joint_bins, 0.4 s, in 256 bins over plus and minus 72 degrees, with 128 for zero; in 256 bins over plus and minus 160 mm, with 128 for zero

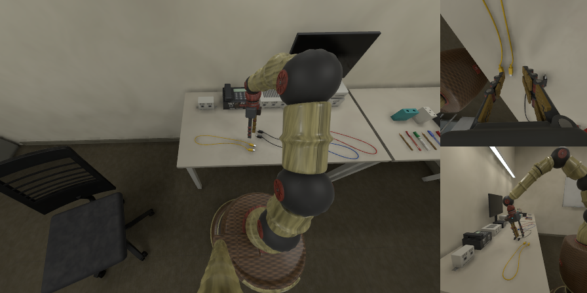R joints -2 20 21 93 -5 64 116, 527 -6 88, -32 -8 -95, 89 -38 -26, 44. Torso joints 82. Base. Camera 43 190 805, 48 -2 -88, -3 -100 0

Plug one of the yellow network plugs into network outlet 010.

129 129 129 129 130 127 127 85 128 128 128 128
